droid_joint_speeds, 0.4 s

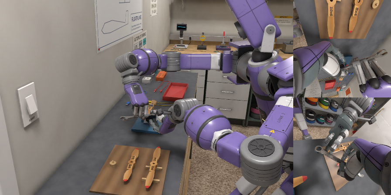R joints 113 25 -77 73 110 -86 -64, 535 -41 140, 5 -11 -99, -38 92 -12, 2, tips 18 34 107, 19 57 108, 7 45 65, -10 42 58. L joints 89 46 -72 122 -110 44 8, 480 -44 141, 39 -92 0, 7 3 100, 23, tips 15 -28 125, 23 -65 125, 6 -66 125, -10 -40 66. Torso joints 418. Base. Camera 623 916 583, -11 -93 -35, -99 12 1

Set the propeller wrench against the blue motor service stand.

[0.00, 0.00, 0.00, 0.00, 0.00, 0.00, 0.00, 1.00, 0.000, 0.000, 0.000, 0.000, 0.000, 0.000, 0.000, 0.000, 0.000, 0.000, 0.000, 0.000, 0.03, -0.12, -0.01, -0.09, -0.01, 0.04, 0.01, 0.76, 0.000, 0.000, 0.000, 0.000, 0.000, 0.000, 0.000, 0.000, 0.000, 0.000, 0.000, 0.000, 0.000, 0.000, 0.000, 0.000]
